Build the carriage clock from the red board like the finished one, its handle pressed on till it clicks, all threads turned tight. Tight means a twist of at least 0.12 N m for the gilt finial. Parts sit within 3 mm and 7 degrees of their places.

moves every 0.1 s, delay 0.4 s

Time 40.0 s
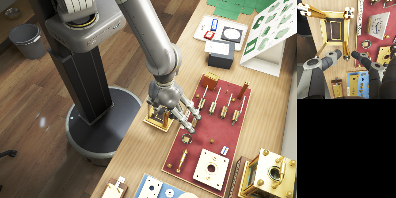C556 R512685361508600496587491451027t500474676i530619662m500524678r470618663e457539402

R505474502
R511475505r500503497
R525482510r500505496
R538489515
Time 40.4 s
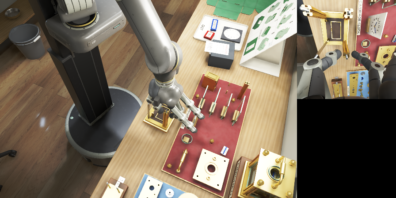C556 R512680361508600496586491451027t500474676i530624657m500524678r470622659e455537404

R545495519500499501500r500503497
R547499520500498500500
R547502520500498500500
R547503520500498500500
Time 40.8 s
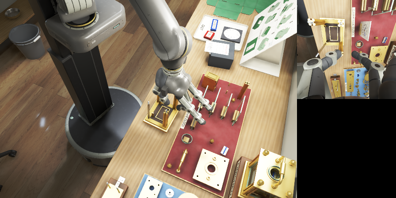C556 R523672365508600496587491451027t500474676i530624657m500524678r470624658e458535409

R547503520
R547503520500498499500
R547503519
R547503519500499499500
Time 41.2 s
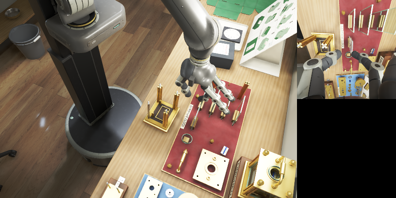C556 R544672374507600496588492453027t500474676i530624657m500524678r470625657e470541409

R547503520500498499500
R547503520
R546504520500499499500
R546504519499498499500
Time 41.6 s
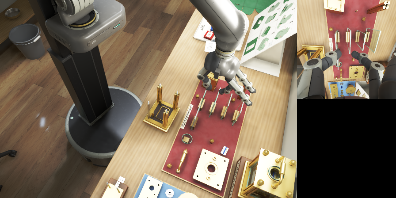C556 R562674382507600496589492455027t500474676i530624657m500524678r470625657e479546410

R543505517
R537507515
R525509511
R514510506
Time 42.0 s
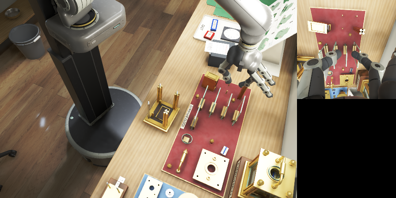C556 R586675392507600496590492457027t500474676i530624657m500524678r470625657e496559414

R505506502
hold
hold
hold
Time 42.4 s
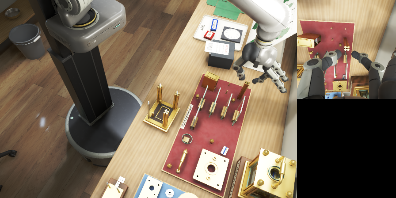C556 R598679397507600496590492458027t500474676i530624657m500524678r470625657e505569417

R500504500
R500509500e501505494
R500513500e502507494
R500515499e504508497
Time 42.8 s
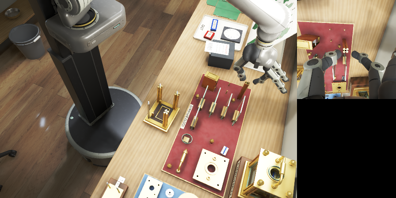C556 R598680397508600496590491458027t500474676i530624657m500524678r470625657e505569416

R500514500e504507499
R500511500
R500506500
hold
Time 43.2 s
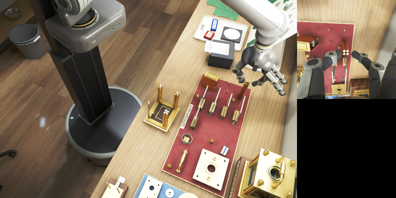C556 R598685397508600496590491457027t500474676i530624657m500524678r470625657e506571415

hold
R499500500t500504500m500495500
Rt500505500
R500500500m500495500
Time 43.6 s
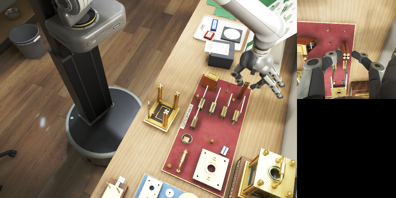C556 R598688397508600496590491458027t500474676i530624657m500524678r470625657e507573415

Rt500505500m500494500
Rt500505500m500494500
Rt500505500m500494500
Rt500504498m500493497r500499501
Rt500512495i500497503m500480491r500494505
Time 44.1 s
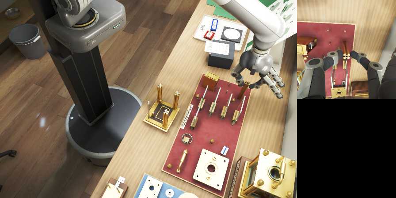C556 R598688397508600496590491458018t500478676i530624657m500519678r470625657e506573414

Rt500520491i500493506m500468483r500493506
Rt500523489i500491508m500466481r500492506
Rt500523489i500492507m500466481r500492506
R500496500i500492506r500492506
R500493500i500493505r500492505
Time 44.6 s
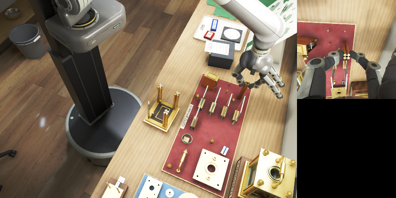C556 R598688397508600496590491458012t500481676i530624658m500516678r470623658e507573415

R500489500i500494504r500492505
R500485500i500494504r500492505
R499484500i500495503r500492505
R499487500i500496502r500492505
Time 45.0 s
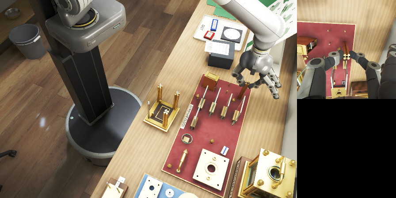C556 R598688397508600496590491458010t500482675i530614666m500515678r470614666e506573415

R500491500i500497502r500492504
R501494500i500496502
hold
Ri500498501r500497501
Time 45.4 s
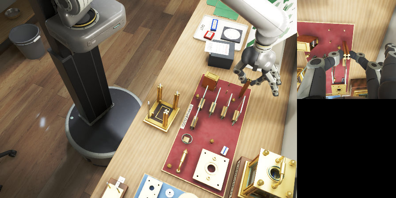C556 R598682397508600496590491458010t500482675i530607671m500515678r470604672e505570415

Ri500498501
hold
R499498500
R497489499
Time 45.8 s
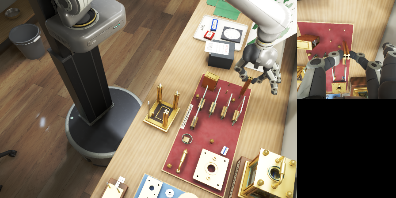C556 R598680397508600496590491458010t500482675i530601674m500515678r470596675e505569415

R494478498i500498501
R485468496
R475463494
R465465491501501500500
R459471489
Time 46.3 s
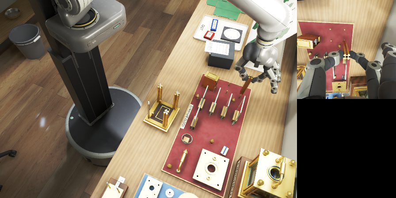C556 R597675396508600496590491458010t500482675i530600674m500515678r470594676e503566416

R456477488500501501500
R454481488500502501500
R452484488
R451486487500501501500
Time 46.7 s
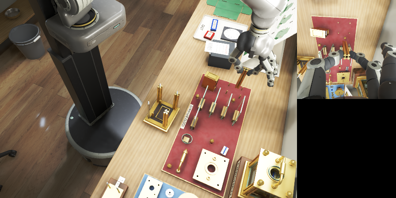C556 R583661393509600496590490457010t500482675i530599675m500515678r470594676e489551416

R451488487
R451490488500501501500
R451491488500502501500
R451492487
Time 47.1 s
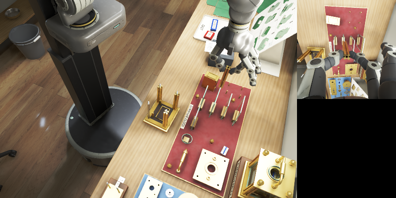C556 R562654387509599496589490455010t500482675i530599675m500515678r470594676e473538418

R451492487501501501500
R451492487501502501500
R451492487
R451492487500501501500
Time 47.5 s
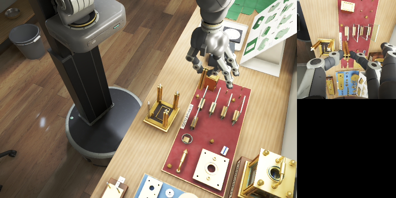C556 R543650383509599495588490453010t500482675i530599675m500515678r470594676e461532421

R451493487500501501500
R452496487500501501500
R456501489500501501500
R463506491
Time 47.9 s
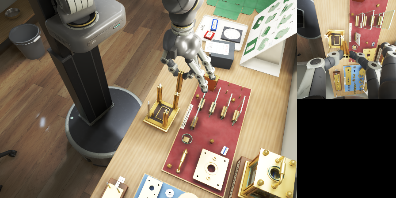C556 R518646376509600496587490452010t500482675i530599675m500515678r470594676e445525430

R476511493
R488514496
R496509499
R499502500
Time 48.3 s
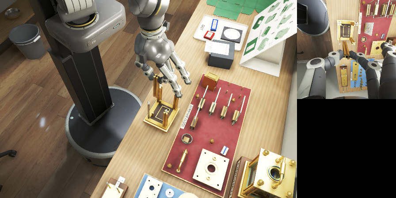C556 R499647371508600495586490451010t500482675i530599675m500515678r470594676e438523436

hold
hold
R501501500
R500503500
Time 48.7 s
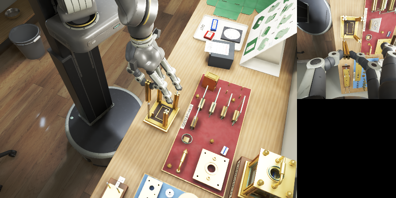C556 R495651370508600496587491451010t500482675i530599675m500515678r470594676e439523434

R500504500
R500505500
R500505500
R500505500
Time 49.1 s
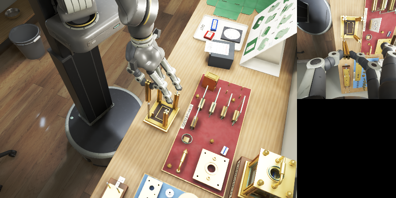C556 R496652371508600495586491451010t500482675i530599675m500515678r470594676e439523434

hold
hold
hold
R499505500
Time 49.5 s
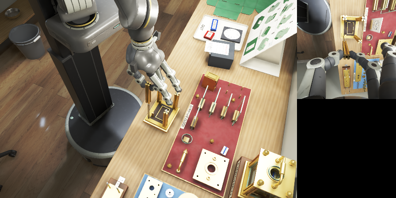C556 R496654370508600495586491451010t500482675i530599675m500515678r470594676e440524432

R500513500
R500522500
R500528500
R500533500
